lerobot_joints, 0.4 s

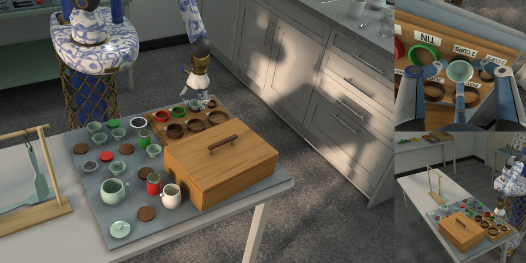R joints -63 58 -29 95 41 39 -68, 424 323 64, -1 -2 -100, 18 98 -2, 54, tips 0 -36 146, 30 17 147, -30 17 146. Torso joints 590. Base. Camera 1551 -265 979, -68 36 -64, 43 90 6
{"j1.pos": -62.9, "j2.pos": 57.9, "j3.pos": -29.4, "j4.pos": 95.3, "j5.pos": 40.8, "j6.pos": 39.3, "j7.pos": -67.7, "grip.pos": 38, "thumb_x.pos": 0.0, "thumb_y.pos": -36.0, "thumb_z.pos": 146.5, "index_x.pos": 30.0, "index_y.pos": 16.9, "index_z.pos": 146.7, "middle_x.pos": -29.6, "middle_y.pos": 16.6, "middle_z.pos": 146.5, "t1.pos": 590.1, "forward.pos": 0.0, "left.pos": 0.0, "turn_left.pos": 0.0}

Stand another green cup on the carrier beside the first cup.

{"j1.pos": -63.4, "j2.pos": 56.1, "j3.pos": -30.2, "j4.pos": 96.1, "j5.pos": 39.9, "j6.pos": 40.3, "j7.pos": -67.2, "grip.pos": 46, "thumb_x.pos": 0.0, "thumb_y.pos": -41.0, "thumb_z.pos": 146.5, "index_x.pos": 35.3, "index_y.pos": 20.6, "index_z.pos": 146.8, "middle_x.pos": -35.6, "middle_y.pos": 20.6, "middle_z.pos": 146.5, "t1.pos": 590.2, "forward.pos": 0.0, "left.pos": 0.0, "turn_left.pos": 0.0}
